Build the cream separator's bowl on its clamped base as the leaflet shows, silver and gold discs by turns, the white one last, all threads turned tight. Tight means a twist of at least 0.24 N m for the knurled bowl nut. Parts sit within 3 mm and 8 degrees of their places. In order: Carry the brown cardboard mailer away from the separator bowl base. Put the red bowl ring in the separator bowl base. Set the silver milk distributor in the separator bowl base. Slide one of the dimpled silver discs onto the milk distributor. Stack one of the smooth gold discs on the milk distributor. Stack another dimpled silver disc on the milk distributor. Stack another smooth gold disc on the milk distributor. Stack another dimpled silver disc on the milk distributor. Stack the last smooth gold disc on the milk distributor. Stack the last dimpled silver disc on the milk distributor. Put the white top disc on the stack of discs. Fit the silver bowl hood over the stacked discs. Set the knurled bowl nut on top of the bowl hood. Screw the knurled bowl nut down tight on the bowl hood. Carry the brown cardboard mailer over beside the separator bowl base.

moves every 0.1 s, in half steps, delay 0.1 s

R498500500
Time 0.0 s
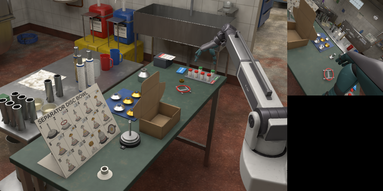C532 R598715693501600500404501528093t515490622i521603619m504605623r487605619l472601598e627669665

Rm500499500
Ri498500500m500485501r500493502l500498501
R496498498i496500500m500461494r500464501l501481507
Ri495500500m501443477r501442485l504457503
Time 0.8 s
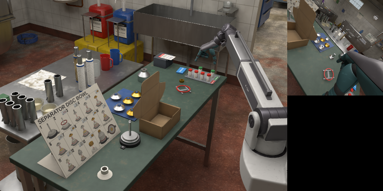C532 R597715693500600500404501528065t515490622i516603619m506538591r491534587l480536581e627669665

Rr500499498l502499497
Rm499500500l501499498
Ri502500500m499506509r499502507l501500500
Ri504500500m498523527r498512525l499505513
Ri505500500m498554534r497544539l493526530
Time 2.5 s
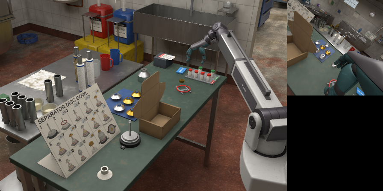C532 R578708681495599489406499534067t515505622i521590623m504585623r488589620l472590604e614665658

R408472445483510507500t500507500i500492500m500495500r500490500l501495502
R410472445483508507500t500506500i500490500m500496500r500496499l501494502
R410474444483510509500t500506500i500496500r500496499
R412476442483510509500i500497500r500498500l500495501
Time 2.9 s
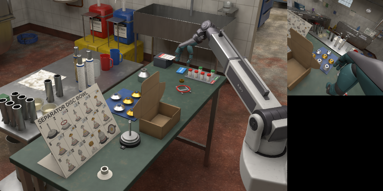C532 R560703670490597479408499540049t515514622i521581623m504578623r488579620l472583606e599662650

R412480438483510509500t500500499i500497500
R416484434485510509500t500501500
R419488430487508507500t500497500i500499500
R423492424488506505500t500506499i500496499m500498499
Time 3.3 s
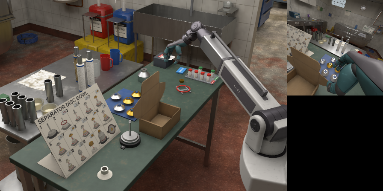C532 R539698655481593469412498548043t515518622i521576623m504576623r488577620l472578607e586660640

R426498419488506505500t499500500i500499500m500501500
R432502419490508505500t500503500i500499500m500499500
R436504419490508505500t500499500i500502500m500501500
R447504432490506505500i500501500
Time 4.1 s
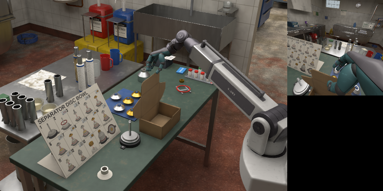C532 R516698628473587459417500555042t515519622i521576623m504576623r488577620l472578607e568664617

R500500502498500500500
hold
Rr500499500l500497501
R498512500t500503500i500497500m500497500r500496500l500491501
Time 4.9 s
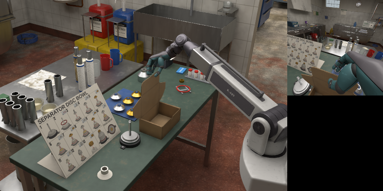C532 R515705627473586458416500555027t515526622i521569623m504570623r488570620l472571608e568668616

R496540500m500499500r500497500
R496528498t501514496i500492499m500497499
Rt500501500i500499500m500499500
R498502500t500504500i500498500m500498500
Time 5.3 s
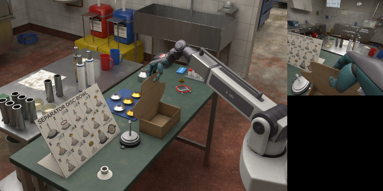C532 R515711627473586458416500554016t516533620i521563622m504567622r488567620l472568608e568675616

Rt501511496i500493498m500495499
Rt500497501i500502500m500500501
hold
Rm500503501
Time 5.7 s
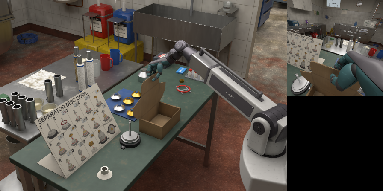C532 R515711627473587458416500554012t516536620i521562622m504564623r488567620l472568608e568675616

Rm500501500
R496502502
hold
R498500500
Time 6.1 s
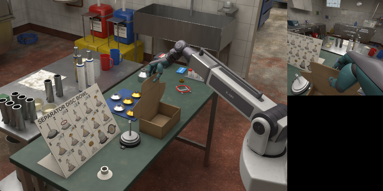C532 R515712627473587458416500554021t515529622i521566623m504566623r488567620l472568608e567675616

hold
Rt500502500m500497500r500497500
Rt500505500i500497500m500495500r500494500l500497500
Rm500495500r500494500
Rt500504500i500496500m500495500r500494500l500496500
Rt500504500i500496500m500495500r500494500l500494500
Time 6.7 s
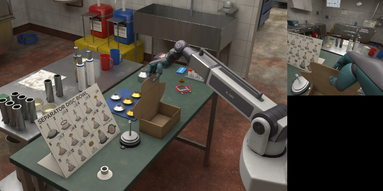C532 R515712627473587458416500554014t515533622i521564623m504562623r488561620l472566608e567675616

Rm500495500r500494500l500493500
Rt500503500i500497499m500494500r500494500l501493499
Rt500504500i500495499m500494500l501493499
Rt500504500i500499500
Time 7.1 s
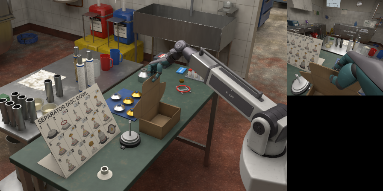C532 R515712627473587458416500554005t515537622i521560622m504555623r488555620l472558608e567675616

Rt500499500m500499499r500499499
Ri500499500m500500499
Ri500496499
Ri500495499
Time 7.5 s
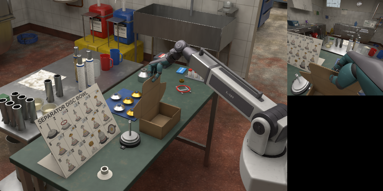C532 R515712627473587458416500554004t515536622i521557622m504553623r487553619l473554607e567675616

Ri500496499
Rt500506499i500499500m500498500
Rt501510497i500498499m500497499
Rl500497499
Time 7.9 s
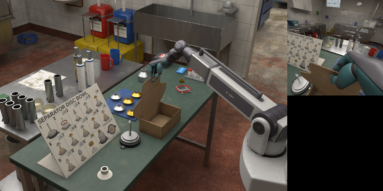C532 R515712627473587458416500554001t515537622i521553621m504553623r487553619l473554607e567675616

Ri500497499m500496498r500498499l500496499
Rr500499500
Rt500507498
hold
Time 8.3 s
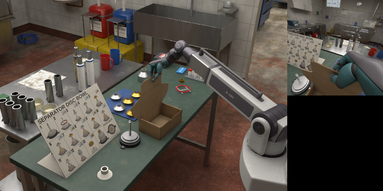C532 R515712627473587458416500554000t515539622i521554621m504553623r487552619l472550606e567675616

hold
R500494500
R502490498
R502488498
R502488498
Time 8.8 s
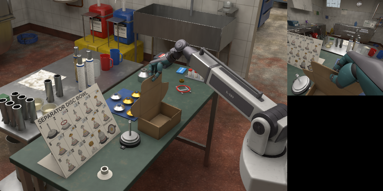C532 R515710627473587458416500554000t515539622i521554621m504553623r487552619l473550606e568674616

hold
hold
R500498498
R511494493504500504500
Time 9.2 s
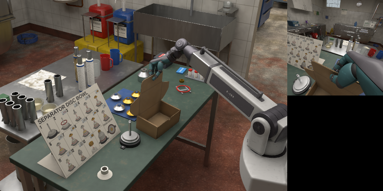C532 R516709626473587458416500554000t515539622i521553621m504553623r487552619l473550606e568673616

R521492485506500506500
R527490482505500508500
R527488482505500508500
R523482484503500508500
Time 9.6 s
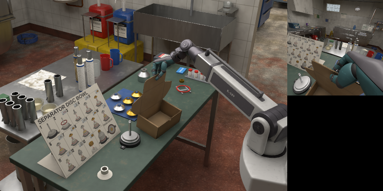C532 R520707624469587461416495554000t515539622i521553621m504553623r487552619l473550606e574673611

R519476487502500506500
R508470495502498502500
R502466498
R498466500
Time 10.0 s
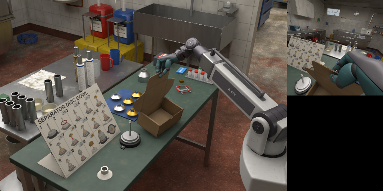C532 R524701621465586463416489554000t515539622i521553621m504553623r487552619l473550606e579670608

R498470500
R498482500
hold
hold
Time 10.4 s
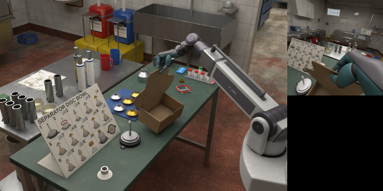C532 R524696621466586463416490554000t515539622i521554621m504553623r487552619l473550606e579665608

hold
B500498500
B500491498
R498500502 B500480496
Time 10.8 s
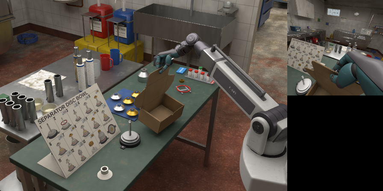C532 R524696621466586463416490554000t515539622i521554621m504553623r487552619l473550606e579665608

B500470494
B500462492
B500454490
R498500502 B499447488
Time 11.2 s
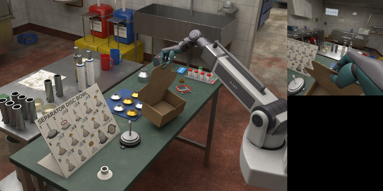C532 R530696638465586464417490555000t515539622i521554621m504553623r487552619l473550606e584665621

B499441487
B499438487
B500436487
B500436487
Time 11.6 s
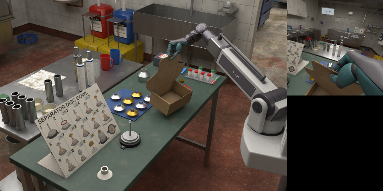C532 R543696667463586465420490558000t515539622i521554621m504553623r487552619l473550606e595665648

B499437487
B499441487
B500445488
B500453490
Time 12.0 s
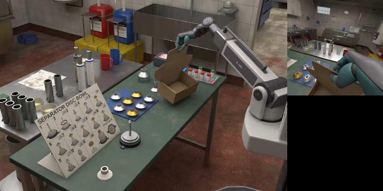C532 R557696698462586466422490562000t515539622i521554621m504553623r487552619l473550606e609665676

B500460492
B500468494
B500478495
B500489497
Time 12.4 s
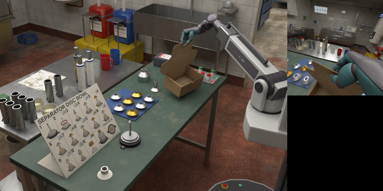C532 R566696715461586467423490563000t515539622i521554621m504553623r487552619l473550606e618665694

hold
hold
hold
hold
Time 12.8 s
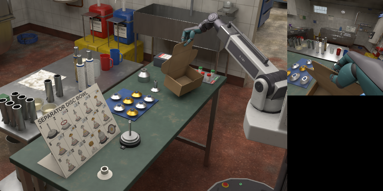C532 R567696716461586468424490564000t515539622i521554621m504553623r487552619l473550606e620665697

hold
hold
hold
R501494516500514500500
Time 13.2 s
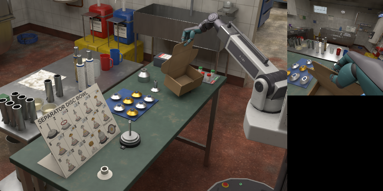C532 R567696717461586467424490564000t515539622i521554621m504553623r487552619l473550606e620665697

R504486532500530500500
R505484540500538500500
R505486540500538500500
R505486540500538500500
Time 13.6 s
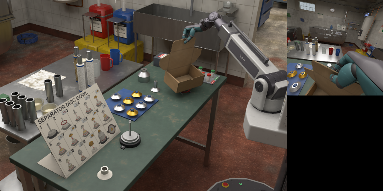C532 R568693724455586476439490578000t515539622i521553621m504552623r487552619l473550606e620663695

R503484540500538500500
R503484540500538498500
R505484540500538498500
R503484538500538500500
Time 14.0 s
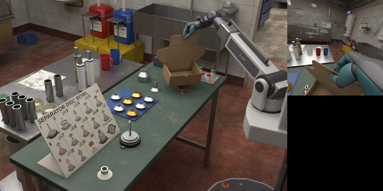C532 R569690733451586489463490592000t515539622i521553621m504552623r487552619l473550606e618660694

R503486538500538500500
R501486540502538500500
R499486540502536498500
R497488540500538498500
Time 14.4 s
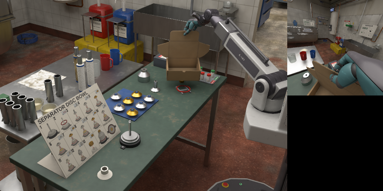C532 R571687742449586504490490599000t515539622i521554621m504552623r487552619l473550606e614658693

R493490538500538500500
R489492537500538500500
R485496539500536500500
R475500548500526500500
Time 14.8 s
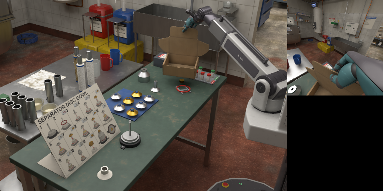C532 R570684751452586518518490598000t515539622i521553621m504552623r487552619l473550606e605655695

R464504556500516498500
R454508557500512498500
R448512552500510500500
R446514550500510500500
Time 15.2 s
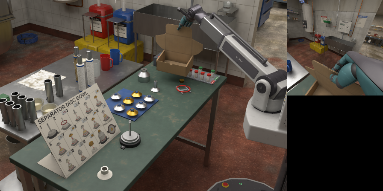C532 R562686763455586524531490595000t515539622i521554621m504552623r487552619l473550606e594655704

R444516548502510500500
R445516546502508500500
R444518548500508500500
R444516548500510500500
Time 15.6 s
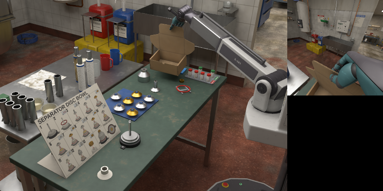C532 R552689772457586527536489593000t515539622i521554621m504552623r487552619l473550606e580657714

R447516544500510500500
R457520535500508500500
R468522526502506500500
R479528517
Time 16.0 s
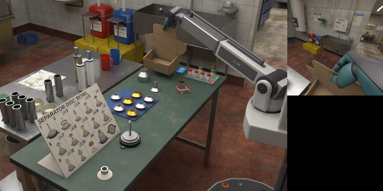C532 R540693783459587529543490590000t515539622i521553621m504552623r487552619l473550606e568660723

R487532509
R494532504
R496532500
R498534500
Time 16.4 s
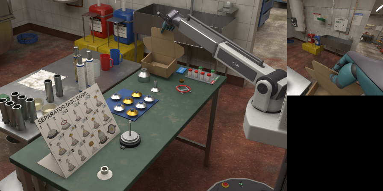C532 R538700785459586530544489589000t515539622i521554621m504552623r487552619l473550606e564666725

R500532502
R505526508496500502500
R511520517494502504500
R514514523494502504500
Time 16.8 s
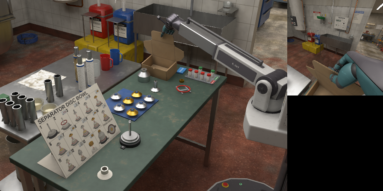C532 R538707786459586529544491589000t515539622i521554621m504552623r487552619l473550606e565672726

R516512525494500502500
R514512523494502502500
R514512523494502504500
R514512525494502504500
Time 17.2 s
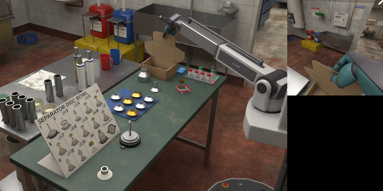C532 R541709791457587526545495589000t515539622i521554621m504552623r487552619l473550606e568673732

R512510523494502502500
R507506513496502502500
hold
R500502500
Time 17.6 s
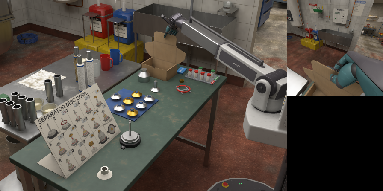C532 R544711795456587523546500589000t515539622i522554621m504552623r487552619l473550606e570673737

hold
Rt500506498i499497499m500498499r500499500
Rt500502500i500499500m500499500r500499500
Rt500499500i500501500m500501500r500501500
Rl500501500
R498500500t500499499i500501500r500502500l500502500
Rt500499500i500501500m500501500r500502500
Rt500497500i500503501m500503500r500504500l500503501
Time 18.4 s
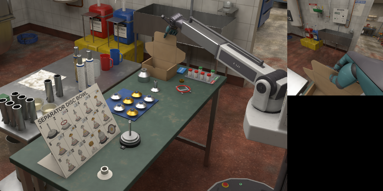C532 R544712795456587523546500589002t516537622i521555621m504553623r487553619l473551606e571673737

Rt500494500i500506501m500509500r500509500l499508502
Rt500492500i500510502m500510500l500513501
Rt500490500i500512501m500511500r500510500l500515501
Rt500489500i500512500m500512500r500508500l500515500
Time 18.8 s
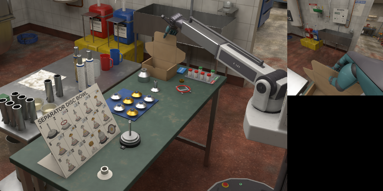C532 R544712795456587523546500589017t515530622i521563623m504563623r487562619l472562608e571673737

Rt500489500i500511500m500512500r500509500l500513499
Rt500489500i500512500m500512500r500511500l500513498
Rt500488500i500511499m500511500r500512500l500511498
Rt500488500i500511500m501511500r500514500l500511497
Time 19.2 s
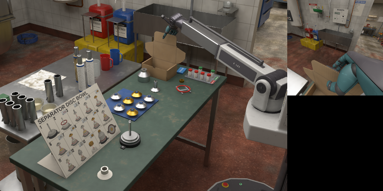C532 R544712795456587523546500589046t515517622i521578624m503578623r487575620l472579607e571673737

Rt500489500i500510499m501511500r500514500l500510497
Rt499489500i500511499m500511500r500513500l500510497
Rt500489500i500510498m500511500r500512500l500508497
Rt500489500i500510498m500511500r500512500l500508497
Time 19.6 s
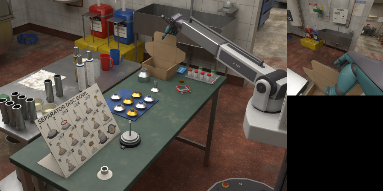C532 R544712795456587523546500589074t515503622i521592622m504592623r487592620l472592603e571673737

Rt500489499i500510497m500511500r500512500l500507496
Rm500508500r500505500l500506497
Rr500503500
Rt500499500
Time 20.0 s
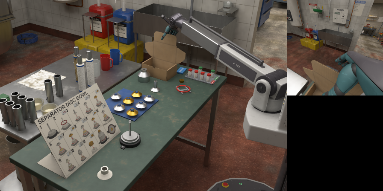C532 R544712795456587523546500589093t515491622i522603619m504604623r487604620l472600599e571673737

Rr500502499
R498498500
R498492500
R498484500
